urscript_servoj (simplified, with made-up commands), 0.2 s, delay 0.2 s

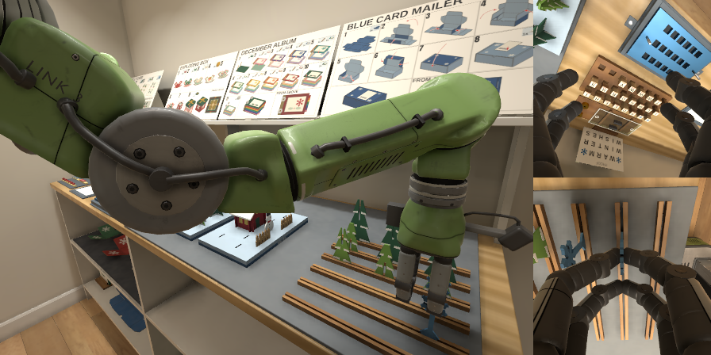R joints 36 -15 49 67 135 126 -81, 394 -427 76, 0 0 -100, -100 0 0, 0, tips 19 -6 145, 18 6 146, -18 4 145, -18 -5 146. L joints 39 -10 53 86 68 -157 -29, 412 465 235, 16 13 -98, -53 85 2, 85, tips 18 50 147, 18 -51 146, -18 -51 146, -18 51 146. Torso joints 799. Base. Camera 36 -446 348, 75 61 -27, 62 -78 -5
right: servoj([0.6331, -0.2599, 0.8629, 1.1608, 2.3627, 2.2033, -1.4083])
right: rq_move(255)
right: set_thumb([0.019, -0.006, 0.145])
right: set_index([0.018, 0.006, 0.146])
right: set_middle([-0.018, 0.004, 0.145])
right: set_ring([-0.018, -0.005, 0.146])
left: servoj([0.6818, -0.1767, 0.9181, 1.5004, 1.1944, -2.7469, -0.5048])
left: rq_move(83)
left: set_thumb([0.018, 0.050, 0.147])
left: set_index([0.018, -0.051, 0.146])
left: set_middle([-0.018, -0.051, 0.146])
left: set_ring([-0.018, 0.051, 0.146])
set_torso([0.799])
set_base([0.000, 0.000, 0.0000])

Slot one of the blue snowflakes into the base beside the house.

right: servoj([0.6313, -0.2810, 0.9322, 1.1673, 2.3035, 2.2947, -1.4392])
right: set_thumb([0.019, 0.024, 0.125])
right: set_index([0.018, -0.037, 0.111])
right: set_middle([-0.018, -0.036, 0.112])
right: set_ring([-0.018, 0.036, 0.112])
left: rq_move(84)
